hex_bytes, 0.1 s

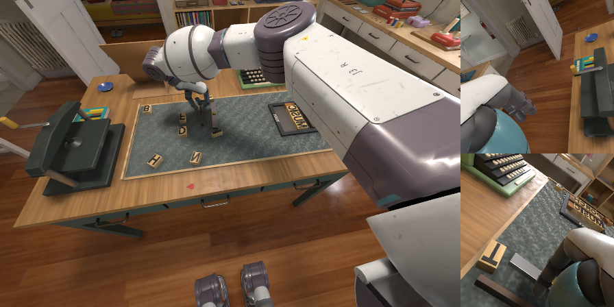R -149 509 607, 0 100 -1, 99 0 17, 8, tips 21 38 153, 24 78 155, 8 54 93. L -598 168 15, -1 100 0, 67 0 -75, 119, tips 22 14 152, 30 -130 154, 6 -130 154. Base. Camera 563, 0 84 54, 100 0 0

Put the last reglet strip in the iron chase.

8017FC843800800800EF3800800800800800800800800800800800800800800800000800800800800800800800800800800800800
